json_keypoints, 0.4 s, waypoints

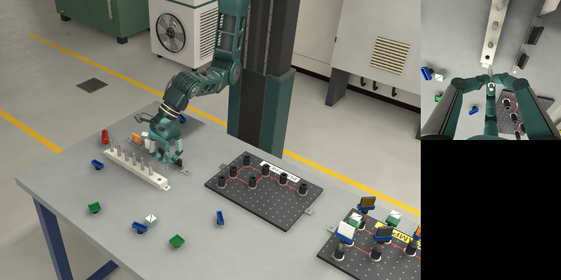R 450 43 959, 0 0 -100, -96 26 0, 5, tips 0 -11 151, 10 6 152, -10 6 152. Base. Camera 1156 784 1768, -63 -51 -59, -64 77 2
{"arm": {"points": [449.7, 43.3, 1078.8, 462.2, 39.8, 958.8, 437.7, 46.5, 958.8], "thumb": [0.0, -10.8, 151.4], "index": [9.6, 5.5, 152.3], "middle": [-9.6, 5.6, 152.3]}, "base": [0.0, 0.0, 0.000]}

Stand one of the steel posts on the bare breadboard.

{"arm": {"points": [357.0, 179.2, 1084.8, 376.0, 173.9, 964.8, 338.0, 184.3, 964.8], "thumb": [0.0, 10.9, 137.5], "index": [-18.9, -11.2, 128.9], "middle": [18.8, -11.1, 128.9]}}
